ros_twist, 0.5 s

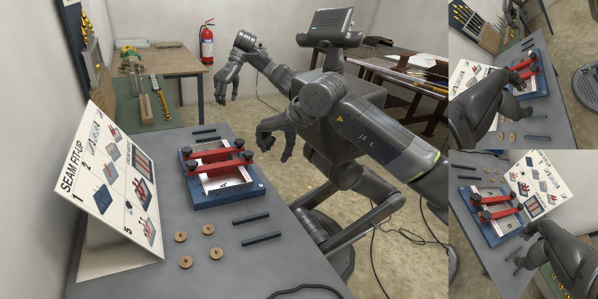R 370 -191 993, 0 0 -100, 87 49 0, 47, tips 15 16 124, 24 78 125, 6 78 126, -10 40 66, -22 39 59. L 373 188 993, 0 0 -100, -31 95 0, 46, tips 15 -16 124, 23 -77 125, 6 -77 125, -10 -40 66, -21 -39 60. Base. Camera 677 658 1353, -28 -79 -55, -95 32 2

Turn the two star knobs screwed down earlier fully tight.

finished: true
